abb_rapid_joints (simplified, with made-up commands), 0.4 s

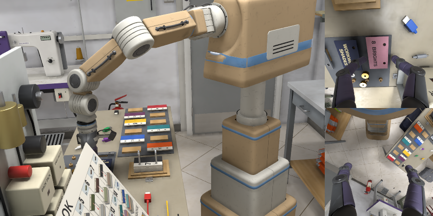R joints 149 -16 -129 51 62 106 -157, 283 30 528, 0 0 -100, 0 100 0, 126, tips 0 -74 146, 0 74 147. L joints 73 104 -116 76 -49 13 31, 83 701 41, 0 0 -100, -82 58 0, 60, tips 0 39 146, 0 -38 146. Torso joints 611. Base. Camera -804 1058 623, 75 -55 -38, -61 -79 -6
T_ROB_R: MoveAbsJ [149.4,-15.9,-128.8,50.7,62.4,106.4,-157.1], v10, fine, tool0;
T_ROB_R: g_MoveTo 126.1;
T_ROB_R: Set_thumb [0.0,-74.4,146.1];
T_ROB_R: Set_index [0.0,73.6,146.7];
T_ROB_L: MoveAbsJ [73.1,104.1,-115.6,76.0,-49.0,13.4,30.9], v10, fine, tool0;
T_ROB_L: g_MoveTo 59.7;
T_ROB_L: Set_thumb [0.0,38.5,145.6];
T_ROB_L: Set_index [0.0,-37.8,146.3];
Set_torso [610.9];
Set_base [0.0,0.0,0.0];

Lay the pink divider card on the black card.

T_ROB_L: MoveAbsJ [73.2,103.3,-117.9,76.1,-46.6,13.4,32.1], v30, fine, tool0;
T_ROB_L: g_MoveTo 59.8;
T_ROB_L: Set_thumb [0.0,38.7,145.6];
T_ROB_L: Set_index [0.0,-37.3,146.3];
